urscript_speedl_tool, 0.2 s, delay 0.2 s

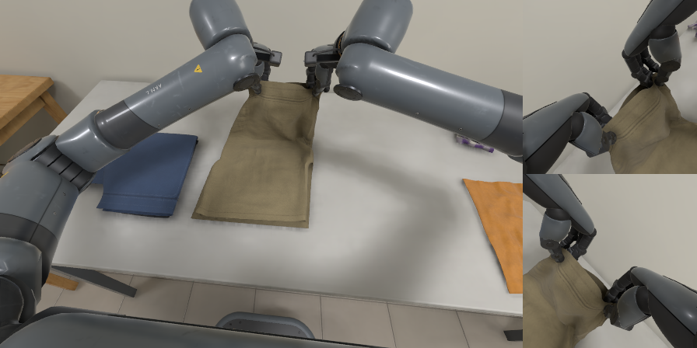R 128 312 483, -2 99 13, -14 -13 98, 0, tips 17 44 121, 25 59 125, 6 57 124, -13 52 121. L -6 316 498, 3 99 12, -33 13 -94, 0, tips 16 -43 121, 24 -56 125, 6 -57 124, -13 -50 121. Base. Head 6 53. Camera 1310, 0 80 60, 100 0 0

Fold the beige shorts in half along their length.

speedl(in_tool([0.000, 0.000, 0.000, 0.00, 0.00, 0.00]), a=5) # right
rq_move(255) # right
set_thumb([0.000, 0.000, 0.000]) # right
set_index([0.000, 0.000, 0.000]) # right
set_middle([0.000, 0.000, 0.000]) # right
set_ring([0.000, 0.000, 0.000]) # right
speedl(in_tool([0.000, 0.000, 0.000, 0.00, 0.00, 0.00]), a=5) # left
rq_move(255) # left
set_thumb([0.000, 0.000, 0.000]) # left
set_index([0.000, 0.000, 0.000]) # left
set_middle([0.000, 0.000, 0.000]) # left
set_ring([0.000, 0.000, 0.000]) # left
set_base([-0.227, 0.000, 0.00])
set_head([0.00, 0.00])
